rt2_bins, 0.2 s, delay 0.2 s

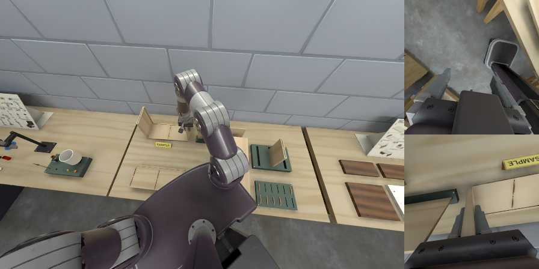R 471 -239 935, 6 -4 -100, 63 78 1, 19. L 105 463 1079, 0 0 -100, 1 -100 0, 94. Base. Head -34 60. Camera -3 -37 1737, 41 -28 -87, -57 -82 0

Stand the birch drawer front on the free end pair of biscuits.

0 128 127 128 128 128 128 255 128 128 128 128 128 128 0 128 128 128 128 128
